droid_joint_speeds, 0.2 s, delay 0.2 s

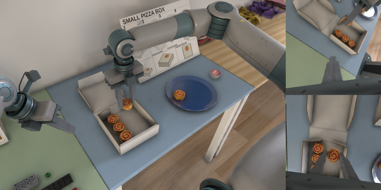R joints 99 6 -95 90 99 -86 81, 570 79 820, 0 0 -100, 4 -100 0, 42. L joints 81 68 -70 112 111 -82 2, 527 305 863, 2 -47 -88, -68 -65 33, 0. Torso joints 523. Base. Camera 71 332 1421, 59 -39 -71, -54 -84 1

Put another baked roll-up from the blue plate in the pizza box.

[-0.16, 0.00, -0.09, 0.01, -0.16, 0.11, 0.01, 0.68, 0.00, 0.00, 0.00, 0.00, 0.00, 0.00, 0.00, 1.00, 0.000, 0.000, 0.000, 0.00]
